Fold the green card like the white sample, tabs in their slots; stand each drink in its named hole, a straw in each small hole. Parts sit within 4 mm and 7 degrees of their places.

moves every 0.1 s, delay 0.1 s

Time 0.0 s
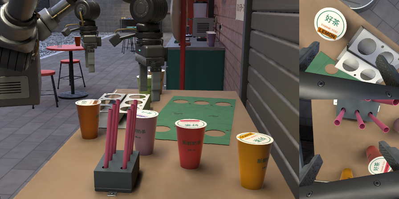C514 R499553482500600500475500597110e444465455 L443555595500600500474500597110e444473656

hold
R500498500 L500498500
R500493500e500493500 L500493500e500493500
R500486500e500486500 L500486500e500486500
R500479501e500480500 L499480500e500480500
R499475501e499477501 L499475501e498477501
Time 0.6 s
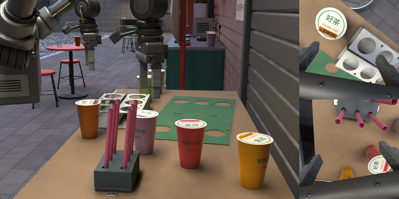C514 R499550482500600500475500597110e444460455 L444551595500600500474500597110e443468656

R500473500e498475501 L500473501e498475501
R500475500e499476500 L500474500e499476500
R500477500e500477500 L500477500e500477500
R500479500e500478500 L500479500e500478500
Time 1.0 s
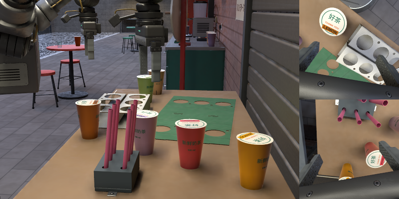C514 R499540482500600500475500597110e444453455 L444541595500600500474500597110e443460657

R500478500e500478500 L500478500e500478500
R499477500e500478500 L500478500e500478500
R499477500e500478500 L499478500e500478500
R500479500e500478500 L500479500e500478500
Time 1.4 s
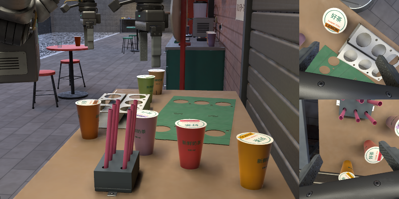C514 R499530482500600500475500597110e443442455 L444531595500600500474500597110e443449656

R500479500e501479500 L500478500e500479500
R500479500e500479500 L500478500e500479500
R500480501e500480499 L500480500e501480500
R500480501e501479500 L500480500e501480500
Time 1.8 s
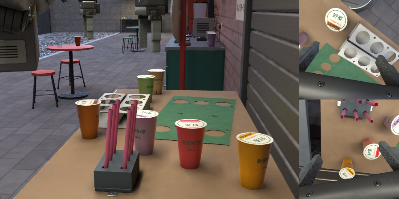C514 R499522482500600500475500597110e444433455 L444523595500600500474500597110e443441656

R500482500e502480499 L500483500e502481500
R500487500e502484498 L500487500e503484499
R499494500
hold
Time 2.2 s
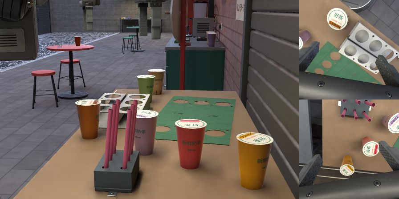C514 R499515482500600500475500597110e444427455 L444517595500600500474500597110e444434656

hold
hold
L499499501
hold
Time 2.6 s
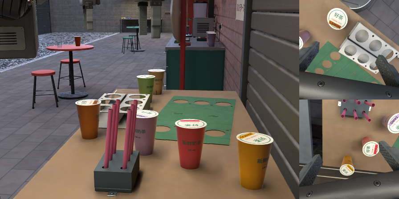C514 R499515482500600500475500597110e444427455 L444517595500600500474500597110e444435656

B499500503
B496500513
B492500528
R500499502 B487499544
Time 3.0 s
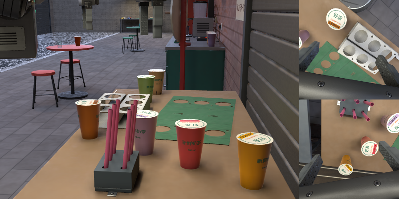C514 R501516484500600500472500596110e445427456 L442517596500600500472500596110e442435657

B483499556
B481499564
L498499502 B479499570
R500500500 B478498575
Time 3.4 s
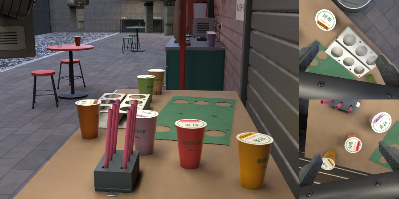C514 R507515509500600500454500589110e459427471 L428517608500600500454500589110e414435667

B478498575
R499499501 B479499570
L500500500 B481499563
B484499556
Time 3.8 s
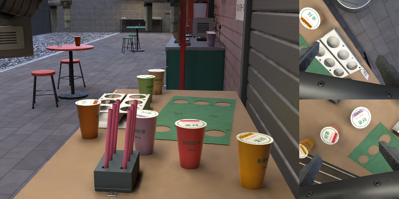C514 R508515537500600500437500577110e469427489 L410517616500600500436500577110e384435672

B487499544
R501501499 B491499530
R501501498 B496500514
R501500497 L502500499 B503500504
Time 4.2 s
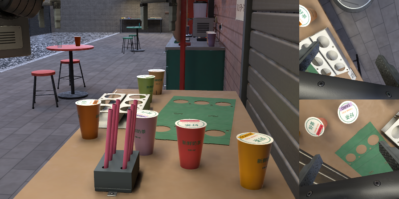C514 R506515549500600500430500571110e473427498 L401516619500600500429500571110e372435672

B511500502
B522500506
B533500510
B543500513
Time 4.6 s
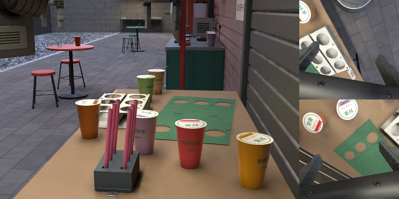C514 R511515553500600501429500570110e476427501 L405516622500600501429500570110e374435675

B551501516
B558501518
B563501518
B566501517
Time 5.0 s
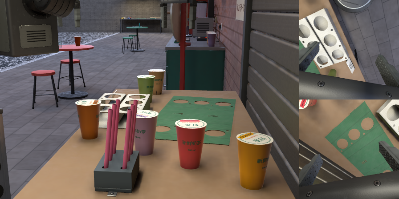C514 R529515581500600500425500567110e498427529 L420516645500600500425500566110e386435696

B568501519
B570501519
B568501519
B566501519
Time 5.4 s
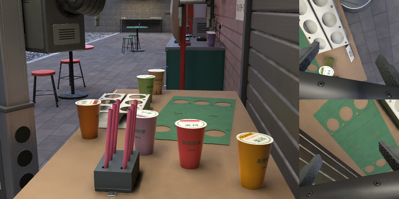C514 R548515612500600500422500562110e520427558 L436517670500600500422500562110e399435719

B561501517
B553501514
B547501513
B538500510
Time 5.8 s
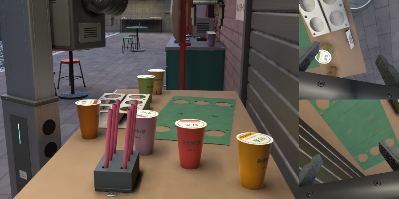C514 R562515639500600500419500559110e536427583 L447517691499600500419500558110e408435738

B528500506
R499499498 B517500505
B507500502
B502500494
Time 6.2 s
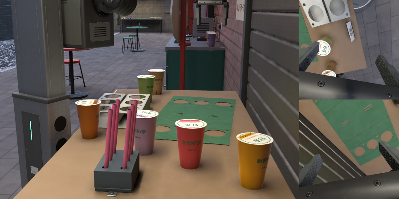C514 R567516648500600500418500557110e541427592 L451517699499600500418500557110e411435745

B503500483
B505500471
R502502500 B508500461
R503502500 L503501501 B511500452
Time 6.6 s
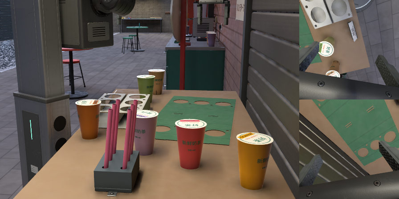C514 R568515637500600500423500563110e539427583 L456516696500600500422500563110e420435746

B513500445
L500500499 B514499436
B515499430
R499500498 B517499424
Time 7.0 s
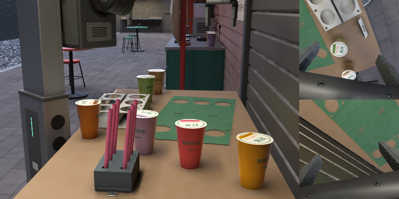C514 R571515613500600500435500576110e532427565 L471517691500600500435500576110e445435746

L501500499 B518499422
B519499419
B518499418
B518499418
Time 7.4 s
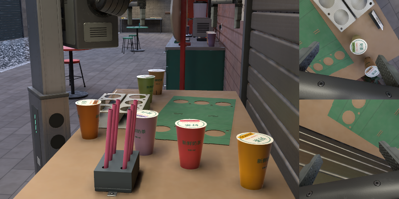C514 R567516581500600500455500589110e519427543 L489517680500600500455500589110e476435740

B517499421
B517499424
B516499430
B515499437
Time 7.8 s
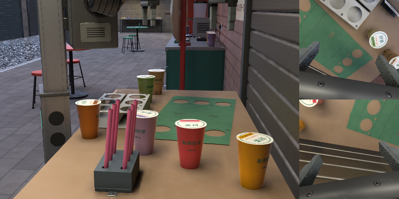C514 R558515555500600500473500596110e506427530 L501517668500600500473500596110e498435731

R500499501 B513499444
B510499453
R499499501 B508499463
B506500474
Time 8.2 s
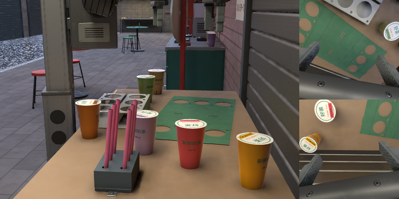C514 R548515536500600500489500599110e491427519 L510517657500600500489500599110e517435719

R500499502 L499499502 B504500485
R502499503
L500500502
hold
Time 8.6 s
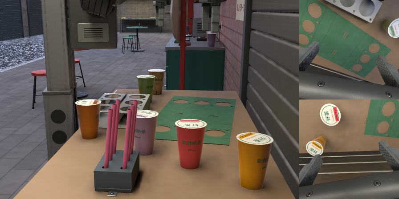C514 R546515533500600500493500600110e486427516 L511516654500600500493500600110e522435714

hold
R499500499
hold
hold
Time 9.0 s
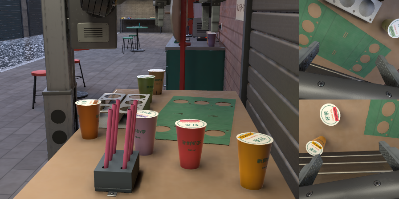C514 R545515533500600500493500600110e486427517 L511517654500600500492500600110e522435715

hold
R495502494502502499460 L500503501502494502470e498496497
R489504486504504499460 L501506502504487504500e496494493
R482509478506506499460 L502510502507480506500e497496490
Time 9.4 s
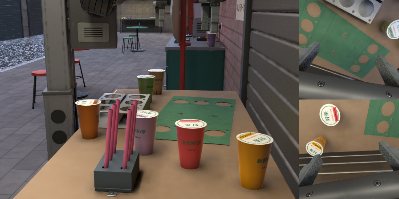C514 R544516531501600503495497600110e483429513 L512518655497600503484497599094e522433713

R477513474508507498500 L503512501509475508500e498498488
R471523476512508498460 L503514502510469509500e504506486
R468531484516508498464 L504516504512464510500e511515488
R470541499520505499500 L504517504513462510500
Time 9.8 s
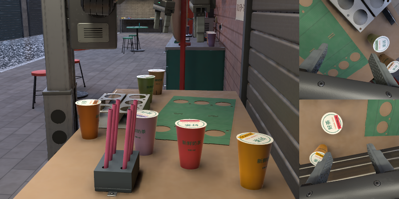C514 R533524522505598519505481598053e468445498 L513523656482598512448480583080e523436708

R475545514522501500500 L505518503513461510500e513520493
R483545531523496500500 L506518503513460510500e512519498
R489540542522493500500 L507518503513459511500e514524503
R494533550519490499500 L508519503512460511500
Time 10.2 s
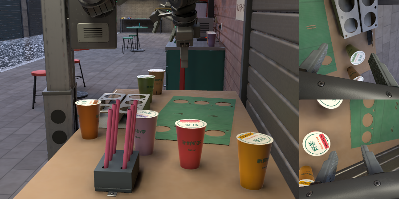C514 R526540529505589545503455589045e460465489 L514529656463592515420461545080e527442707

R498528555517488499500 L509520503512460512500
R501521558515485499500 L510521503513460512500
R502517558514484499500 L511522501513461512500
R501513558512482498500 L512524500513461512500e511537523
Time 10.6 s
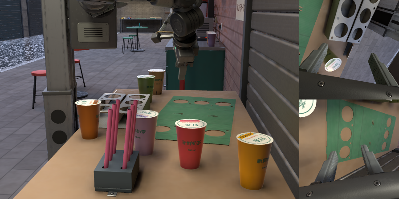C514 R525550552496577564487436576045e467483487 L518537658443582504418444489080e534456711

R500510558509481498500e544566517 L513526501512461513500e508537526
R498507559506479497500e551547522 L515528502512460513500
R496507559504477496500e557532527 L517531503513460513500
R494511557500475495500e560522532 L520534503513460513500
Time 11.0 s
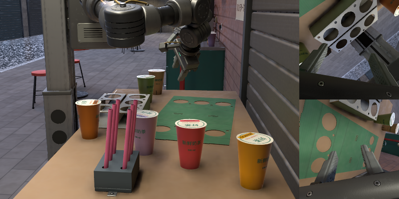C514 R525555575480569570466428561045e484509492 L524548657433572482449438440080e538472721

R493516552496474494500e562513537 L521535502513461512500
R492523544492474493500e562504540 L522539502514460512500
R493529535488476491500e557496541 L523539502515461512500
R494536523485479489500e549495541 L525541503515461512500
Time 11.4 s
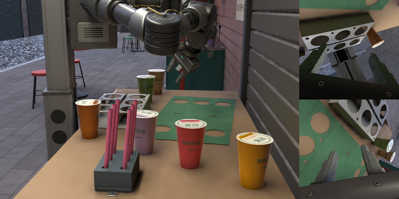C514 R522562595464576554441436549045e508515506 L532563658437566459501448415080e538492732

R496543514483481486500e543496542 L526542503515460511500
R499548505482483484500e536494538 L527544503515460510500
R502549500483485483500e532492538 L527543503515461510500
R504549496484486482500e527495535 L526543504515461511500
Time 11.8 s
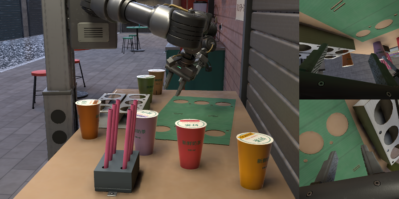C514 R522582600471593522416465542045e530512526 L544583660456568442560474424080e532513742

R505546494486488482500e522500534 L524540505514463510500
R505539494489489483500e517503530 L521537505512466509500
R504531495492491485500e513503525 L518531505510471507500
R503522497495493488500e509503519 L513525504507477506500
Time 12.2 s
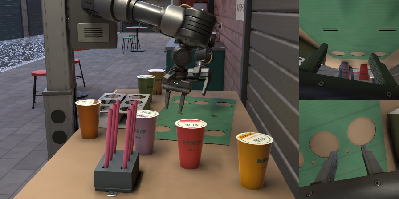C514 R523597598490599504406489532045e536513536 L552596661473574438589493454080e528522744

R502516498497495491500e506503514 L510518503505482504500
R501509499499497495500 L506511502503490502500
hold
hold
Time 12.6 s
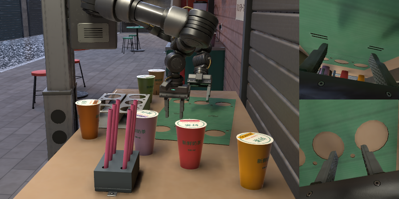C514 R524603597500600500404500527045e538514542 L556603663483576438596500473080e525528745

L499500500500500500500
hold
R500504501e501499503 L499505501
R500511501499500500500e503500506 L499514500
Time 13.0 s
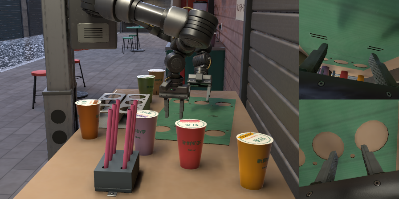C514 R524603597500600501404500527045e538514542 L556603663483576438596500474080e525528746

R500518500e501505506 L499523499
R500523500e498511504 L499526500
R500523500 L500522500
R500519500 L499517500
